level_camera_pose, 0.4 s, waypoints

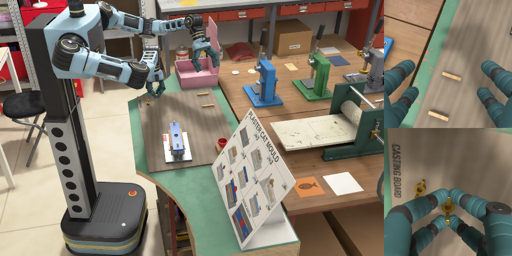R -203 987 1749, 0 100 0, 93 0 36, 0, tips 19 -6 130, 19 8 130, -19 6 130, -19 -8 130. L 54 835 1731, 28 82 -50, -87 0 -49, 75, tips 19 46 131, 19 -45 131, -19 -45 131, -19 45 131. Base. Camera 1903, -1 57 82, 100 2 0
R449747687500600500593500536000t500500500i500500500m500500500r500500500 L514709683528582450413500451075t500500500i500500500m500500500r500500500 B500500500

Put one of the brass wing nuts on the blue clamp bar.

R463736648500600499599500490000t500522487i500465474m500466473r500534473
